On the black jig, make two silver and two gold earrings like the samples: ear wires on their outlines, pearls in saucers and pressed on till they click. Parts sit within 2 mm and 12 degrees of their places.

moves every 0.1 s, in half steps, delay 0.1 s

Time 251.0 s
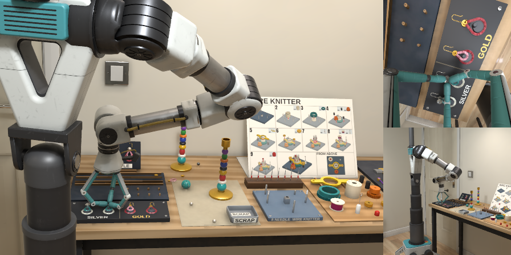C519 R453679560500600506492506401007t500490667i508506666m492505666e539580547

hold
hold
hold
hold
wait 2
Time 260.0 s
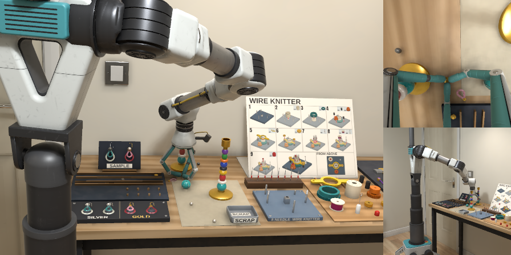C519 R506684629502600505458506409007t500489667i508505666m491505666e541565554

R494454471500494500500
R488448442500488500500
R485448404500478500500e564464448
R479450375500472500500t500502499e570464435
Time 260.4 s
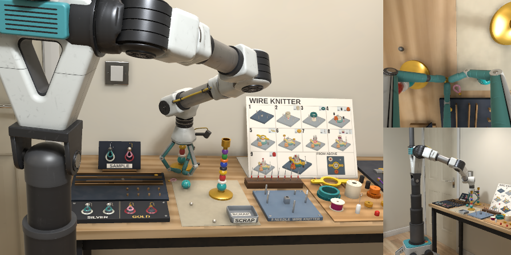C519 R506679625502600505460506408007t500489667i508505666m491505666e545563551

R473454358498468501500
R466458350498466501500
R455464350498466501500
R440472357498464501500
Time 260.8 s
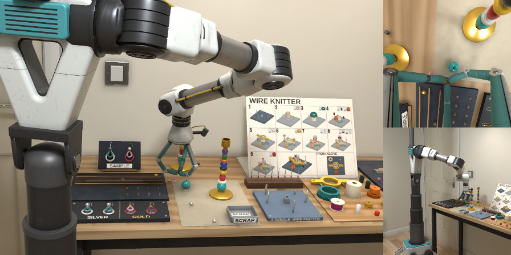C519 R502671602502600506478506403007t500490667i508505666m491505666e558557538

R422482362498464501500
R407490372500464500500
R393498382500464500500e489526504
R384504392500464500500
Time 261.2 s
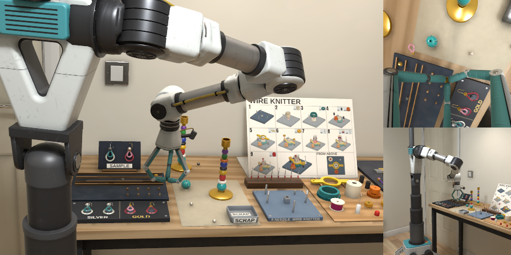C519 R492668584500600506495506400007t500490667i508505666m491505666e561558533

R386510403500466500500
R392518413498470501500
R419530434498478501500
R448538456498486501500
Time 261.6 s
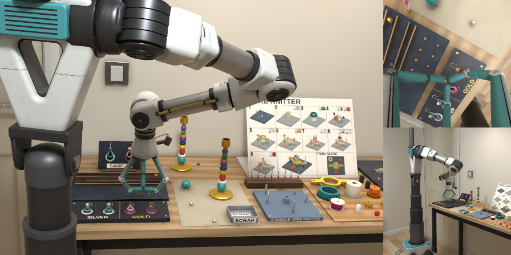C519 R475670568499600506513506401007t500490667i508505666m491505666e556565537

R472530477500492500500
R488518488
hold
hold
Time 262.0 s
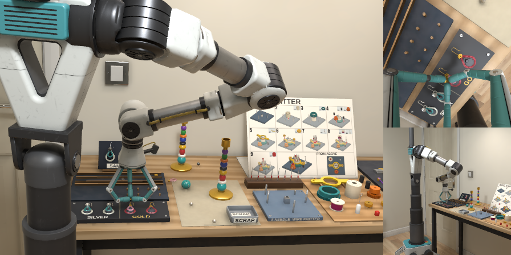C519 R468675562499600506520506402007t500490667i508505666m491505666e552570540

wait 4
R497500499
hold
hold
hold
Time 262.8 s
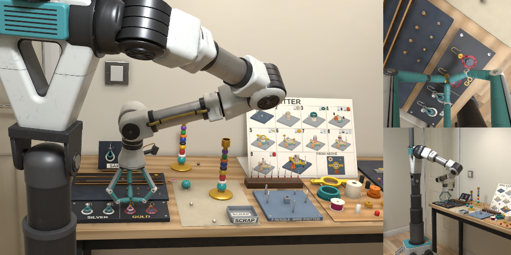C519 R468676562499600506520506402007t500490667i508505666m491505666e552570540

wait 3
R497504499
R496510498
R496516498
R498518497
R499514498
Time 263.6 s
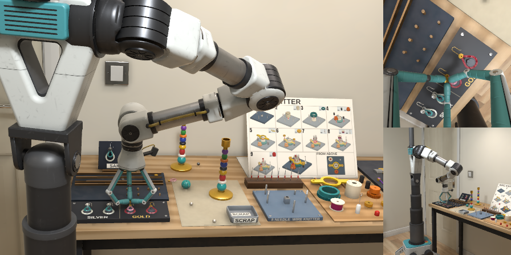C519 R468677562499600506520506402007t500490667i508505666m491505666e551571540

hold
hold
hold
hold
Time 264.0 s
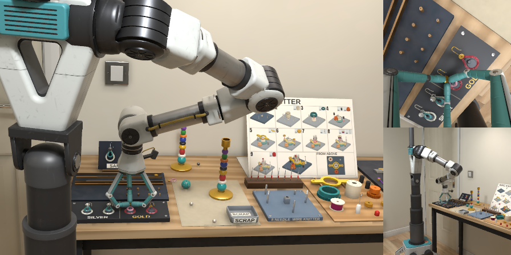C519 R468679562499600506520506402007t500490667i508505666m491505666e551572539

Rt500501499i500499500
Rt500499500i499500500m501500500
Ri501501500m499501500
Rt500498500i502501500m498501500
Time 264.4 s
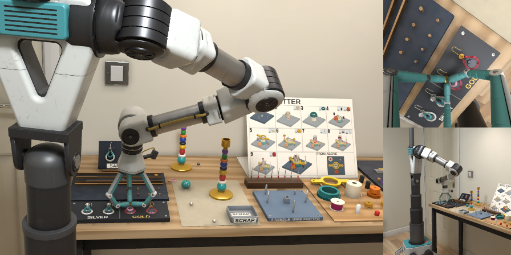C519 R468679562499600506520506402007t500489666i508505667m492505666e551572539

Rt500497500i503501500m497501500
Rt500497500i503502500m497502500
Rt500498501i503501501m497502501
Ri502501501m498501501
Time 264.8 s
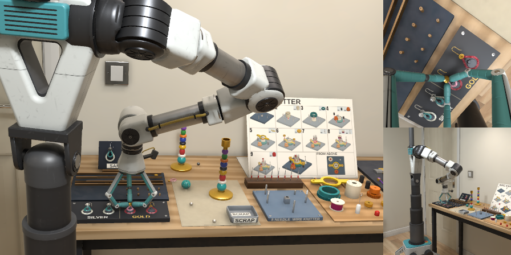C519 R468679562499600506520506402013t500486666i511507667m489506667e551572539

R497490499t500499501
R497476499
R501468506500512500500t500496500i504502500m497502500
R509470518498534501500
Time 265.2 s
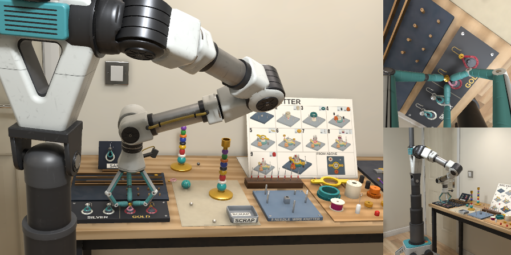C519 R468677562499600506520506402017t500485668i513508667m487508667e551571539

R517478532497560502500
R522488545498582504500
R527494554496598505500m499500500
R530496559496606505500
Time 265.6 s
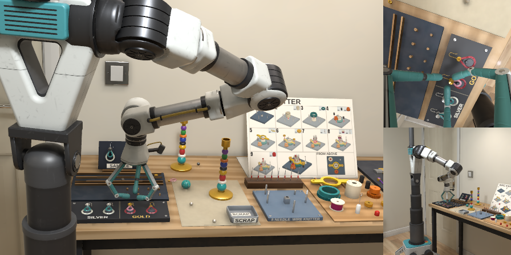C519 R471674568499600505488505401025t500481667i517509668m484509667e552570538

R532496562495610503500e507502489
R532498562497610502500e503502493
R532498562497610502500
R532498562497610502500
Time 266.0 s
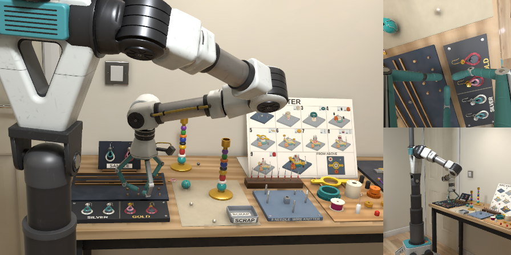C519 R476674577499600503434501425025t500481667i517509668m483509668e553571536

R532498562497612502500
R532498562496612500500
R532496562496612500500
R530496561496610500500
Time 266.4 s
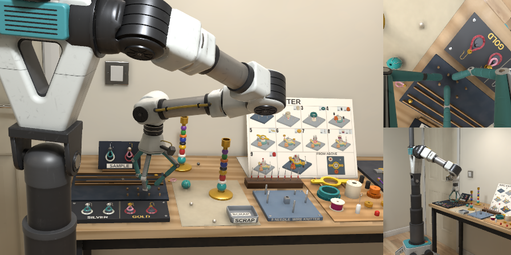C519 R482674587499600501403499475025t500481667i517509668m483509668e553573536

R531498560496610500500
R532498562497610499500e489508509
R532498562496612498500
R531498560496612498500
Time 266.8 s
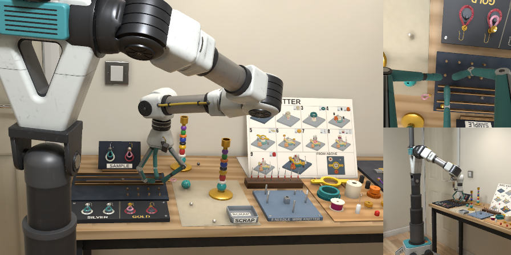C519 R487674597499600499406499535025t500481667i517509668m483509668e551575536

R531498560496612498500
R531498560496610498500
R532496562496610498500
R531496563497610495500
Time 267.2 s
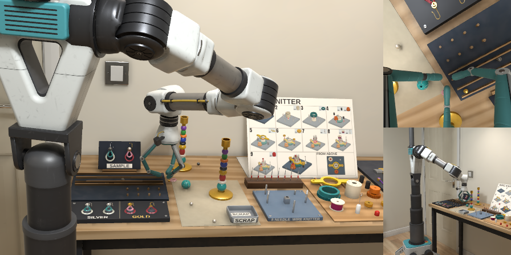C519 R492674607499600497443502582025t500481667i517509668m483509668e548577539

R531498560497608495500
R529502557497604495500e472512524
R525512546498586497500
R517526532498560497500
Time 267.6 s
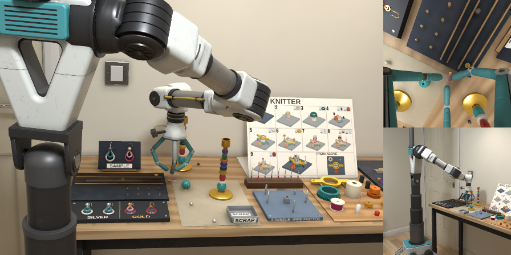C519 R497675616499600495497505600025t500481667i517509668m483509668e543580542

R509530518499536498500
hold
R501510502
R499502498502502499500
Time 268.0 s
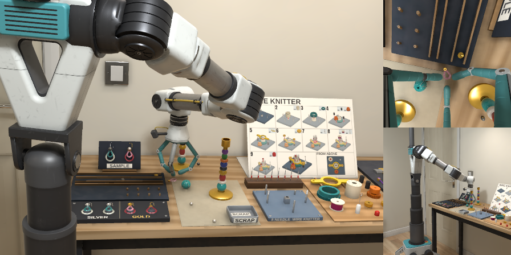C519 R499679620498600494518506598025t500481667i517509668m483509668e540582544

hold
hold
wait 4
R496508498
R496518498
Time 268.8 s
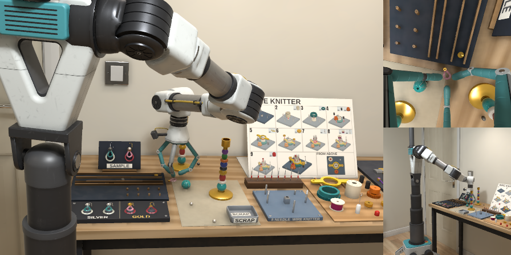C519 R499679620499600495518505598025t500481667i517509668m483509668e540582544

R496526498
R496526498
R496520498
hold
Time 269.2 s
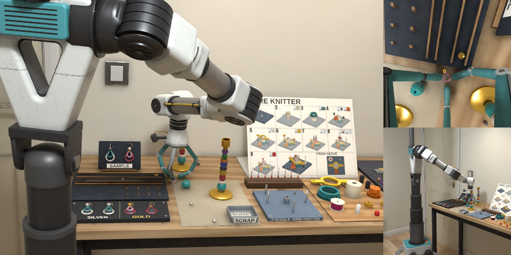C519 R499683620499600495518505598025t500481667i517509668m483509668e539584544

hold
Rt500503500i498499500m503499500
Rt500505500i496498500m504498500
Ri496498500m504498500
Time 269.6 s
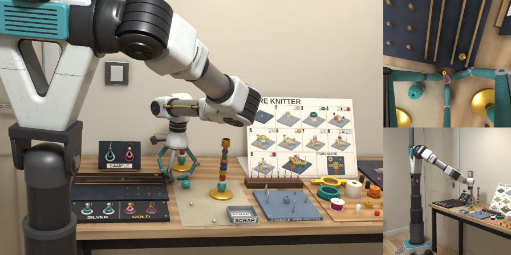C519 R498684619499600495518505598022t500483667i516509667m485509667e538584544

Rt500504500i496498500m504497500
Rt500504501i496497500m504497500
Rt500500501i499500500m501500500
R499500498t500502499i496498498m503498498
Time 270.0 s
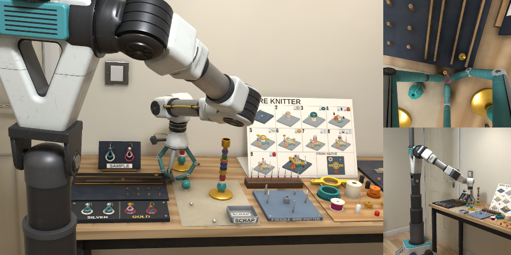C519 R498684620499600495518505598015t500487668i513507669m488507668e538584544

Rt500503497i495497496m505497496
hold
Rm505498497
hold
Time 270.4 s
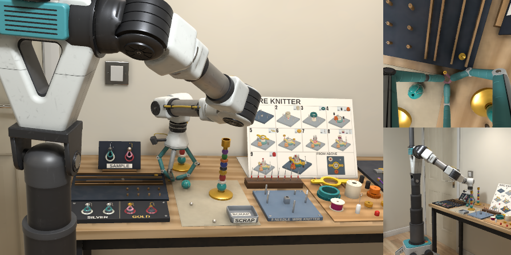C519 R499684620499600495518505598015t500487666i513507668m488506667e538584544

hold
R499484498
R498470497500498500500
R496462489500480500500
R493464476501456502500
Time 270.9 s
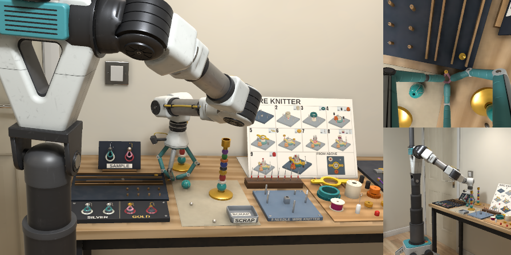C519 R499683619499600495518505598014t500487666i512508667m489506667e539584544

R489472462502428503500
R486482453503408505500e537474480
R484488446503396505500e537472480
R483490445503390505500
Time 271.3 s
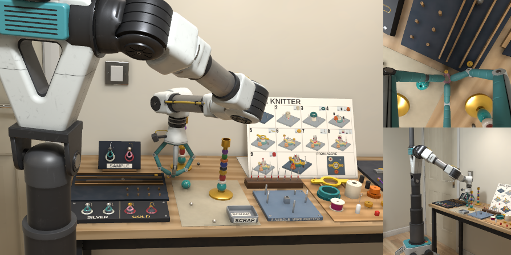C519 R498678615499600496487504599014t500487666i512508667m489506667e543581541

R482492443503388505500
R484492442503386505500
R484492442503386505500
R484492442503386505500
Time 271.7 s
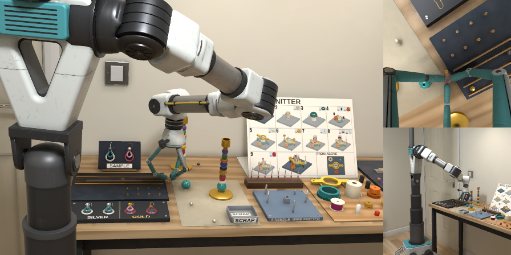C519 R495677607498600497433501574014t500487666i512508667m489506667e548577538

R484492442504386502500e528474481
R484492442504386502500e527472484
R484492442504386502500e526472485
R484494442504388502500e525474483
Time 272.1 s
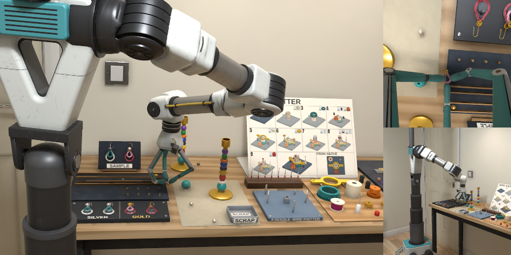C519 R493676598498600498402499521014t500487666i512508667m489506667e553574535

R484494442504388502500
R484494442504388502500
R482492443504386502500
R482492443504386502500t500503499i496495497m503498499
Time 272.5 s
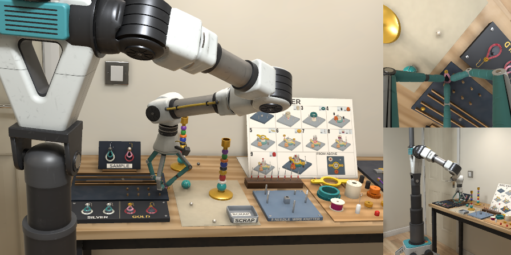C519 R491676589498600499408498461014t500487666i512508667m489506667e556570533

R482492443505386501500
R484494442505386501500
R485492444505386501500
R484492442505386501500e516474488
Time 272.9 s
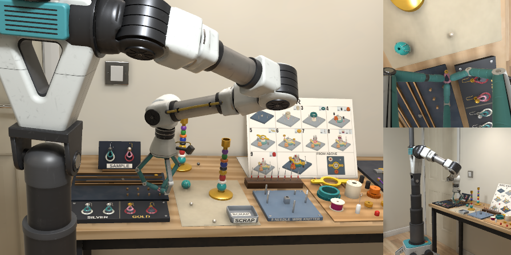C519 R489675580497600500447499415014t500487667i513506667m488506667e559567530

R484492442506386499500i495498498m504499498e515474491
R484492442506386499500
R484492442506388499500
R484494442504388500500
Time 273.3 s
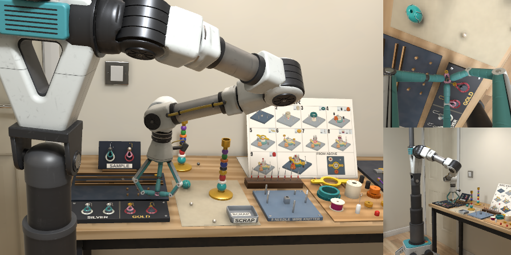C519 R487674572497600502507502400014t500487667i513506667m488506667e561564529

R484494446504392500500
R486496450504400500500
R488502461504420500500
R491508470503442498500
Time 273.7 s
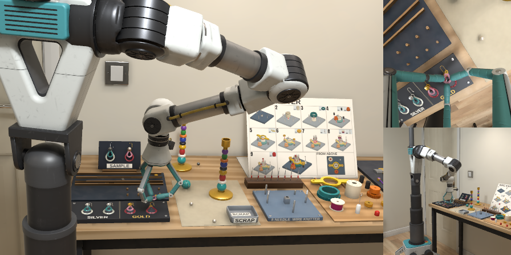C519 R484673564496600502561504421014t500487667i513506667m488506667e562561528

R494510482502466499500
Ri494499498
R497502495
hold
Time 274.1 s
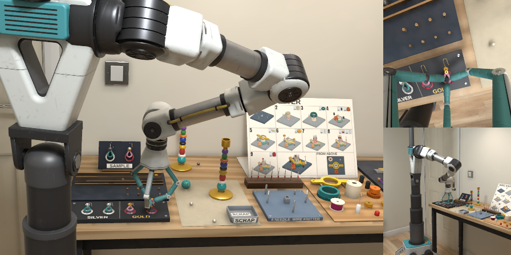C519 R484675560496600503579505439014t500487667i513506667m488506667e562561528

Ri495497497
hold
hold
Rt500501500i497497498m503499499
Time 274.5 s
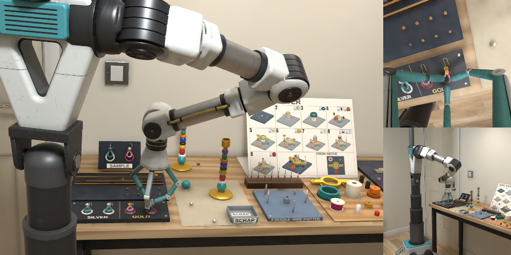C519 R484675560496600502579505439014t500487667i512508667m488507667e562561528

hold
Rt500501499
Rm502499499
R497498499502500499500
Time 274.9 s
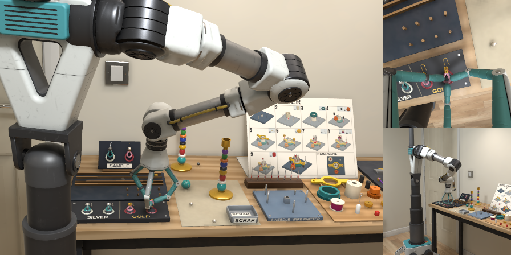C519 R484675560496600502579505439014t500486667i512507667m489507667e562561528

hold
hold
hold
R495504496
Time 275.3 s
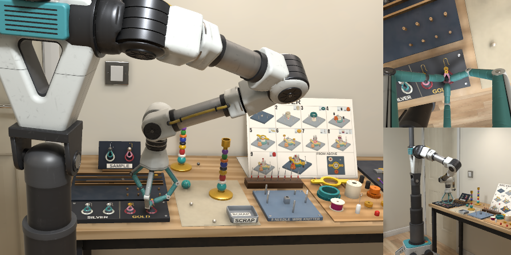C519 R484675560496600503579505439014t500486667i512507667m489507667e562562528

R492508495
R492514495
R495518499
R497520499
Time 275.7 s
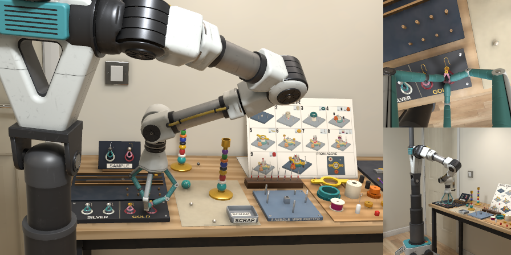C519 R483677560496600503579505439014t500486667i512507667m489507667e561563529

R497520499t500503499i498498499m502498499
R496514498
hold
Rt500503498m502498499
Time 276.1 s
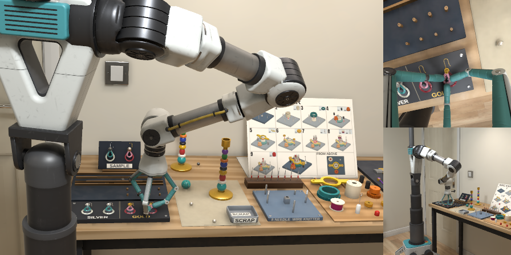C519 R483679560496600503579505439014t500486667i512506666m489506667e561564529

Rt500504498m503498499
Ri498498500m503498498
hold
Rt500504498
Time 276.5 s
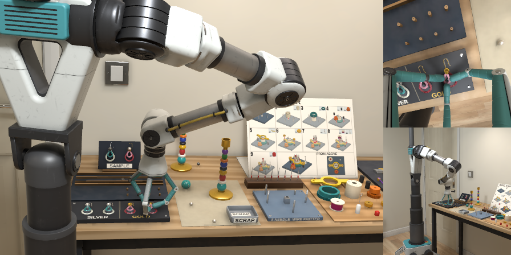C519 R483680560496600503579505439013t500487667i512506666m489506666e561564529

Ri498499501
R499498498500498500500
R499496498500494500500
R500496500500488500500
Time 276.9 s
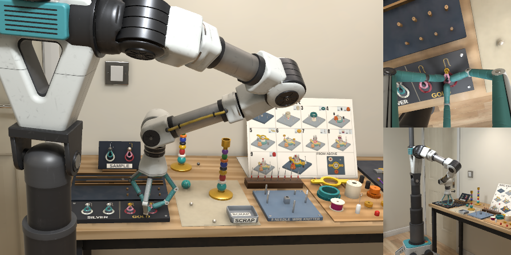C519 R483680560496600503580505440013t500487667i512507667m489506666e561564529

R502496499500484500500
R502498499500480500500
R502498499500478500500t500504497i497497499m503498499
R502498499500478500500
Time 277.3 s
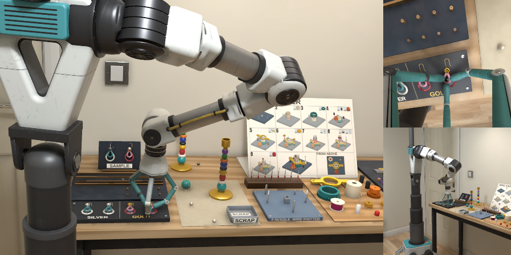C519 R483679560496600503585505447014t500487667i512507667m489505666e561563529

R502498499500478500500
R502498499500478500500t500503498i498497499m503499499
R502498499500478500500t500502499i498498499m502499499
R502500499500482500500
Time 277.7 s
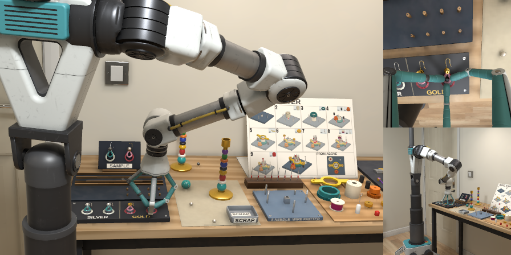C519 R484679560495600502590505457013t500488666i512507668m488506667e561562530

R501502497500488500500
R499502498m502500499
R499502498500496500500
hold
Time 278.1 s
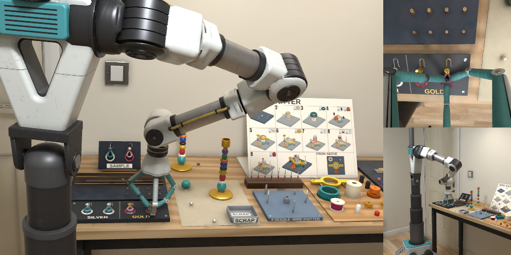C519 R484680560495600502593505464013t500488666i512507668m488506667e561562530

hold
hold
Ri497498498m503499499
Rt500503499i496497498m504499499
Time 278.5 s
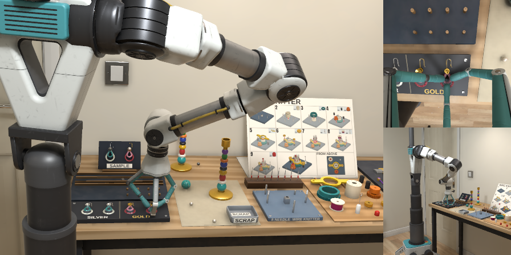C519 R484680560495600502593505464013t500488666i512507668m488506667e561561530

hold
hold
hold
Rt500501499i498499499m502499499
Rt500500499i499500500m501500500
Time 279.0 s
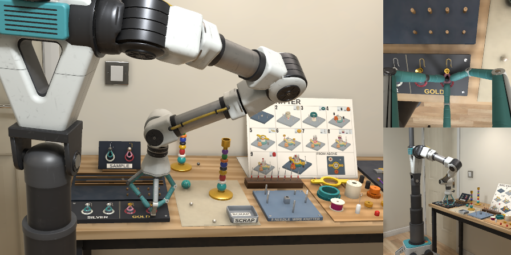C519 R484680560495600502593505464013t500488666i512507667m489506667e561561530

Rt500499500i501501500m499501500
Rt500498500i502501500m498501500
R497498499t500497500i503501500m497502500
Rt500497500i503502500m497502500
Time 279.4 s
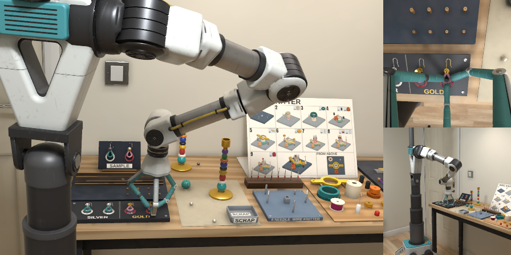C519 R484680560495600502593505464016t500486666i514507667m488507666e561561530

Rm496502500
hold
R497490499t500499501m498501501
R496476498t500498501
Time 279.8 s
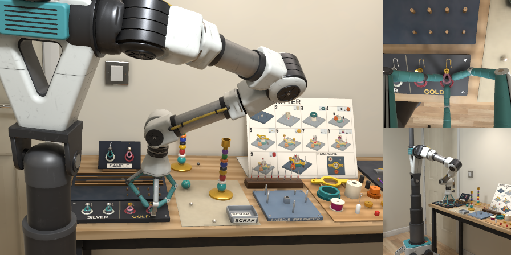C519 R484680560495600502593505464023t500483666i516509668m484509667e561561530

R496464505500510500500t500493501i505503500m495503501
R496458516500528500500t500491501i507504500m494504500
R495464535498552501500
R492476553498574501500e496496512
